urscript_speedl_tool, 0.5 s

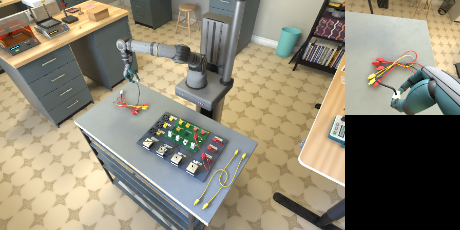R -250 748 981, 62 78 -9, -78 60 -19, 6, tips 13 26 105, 13 50 105, 5 38 53. Base. Camera 1758, -4 73 68, 100 5 0

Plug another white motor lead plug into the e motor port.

speedl(in_tool([0.010, -0.010, 0.056, 0.26, 0.09, 0.55]), a=5)
rq_move(255)
set_thumb([0.000, 0.000, 0.000])
set_index([0.000, 0.000, 0.000])
set_middle([0.000, 0.000, 0.000])
set_base([0.000, 0.000, 0.000])
